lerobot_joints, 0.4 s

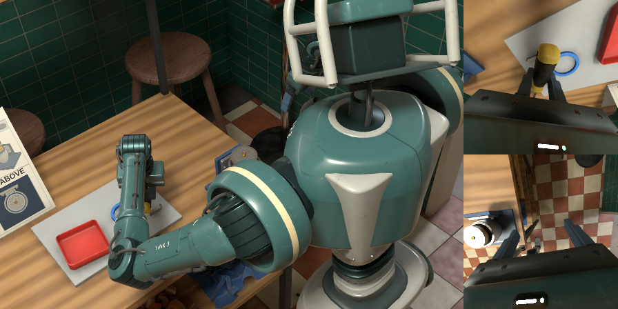R joints 31 56 -30 117 -123 94 35, 447 -298 194, 28 3 -96, 8 -100 0, 90. L joints 42 25 -47 83 43 -86 1, 539 157 82, 20 -9 -98, 60 80 5, 28. Torso joints 483. Base. Camera -403 612 1172, 57 -45 -69, -66 -75 -5
{"right_j1.pos": 31.1, "right_j2.pos": 55.6, "right_j3.pos": -29.9, "right_j4.pos": 116.9, "right_j5.pos": -123.5, "right_j6.pos": 94.3, "right_j7.pos": 34.5, "right_grip.pos": 82, "left_j1.pos": 42.5, "left_j2.pos": 25.3, "left_j3.pos": -47.4, "left_j4.pos": 83.1, "left_j5.pos": 43.0, "left_j6.pos": -86.1, "left_j7.pos": 0.9, "left_grip.pos": 26, "t1.pos": 483.4, "forward.pos": 0.0, "left.pos": 0.0, "turn_left.pos": 0.0}

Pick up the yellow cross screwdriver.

{"right_j1.pos": 31.1, "right_j2.pos": 55.6, "right_j3.pos": -29.9, "right_j4.pos": 116.9, "right_j5.pos": -123.4, "right_j6.pos": 94.3, "right_j7.pos": 34.5, "right_grip.pos": 82, "left_j1.pos": 42.3, "left_j2.pos": 21.6, "left_j3.pos": -45.6, "left_j4.pos": 81.3, "left_j5.pos": 38.2, "left_j6.pos": -89.7, "left_j7.pos": 17.2, "left_grip.pos": 0, "t1.pos": 483.4, "forward.pos": -0.1, "left.pos": 0.1, "turn_left.pos": 0.0}
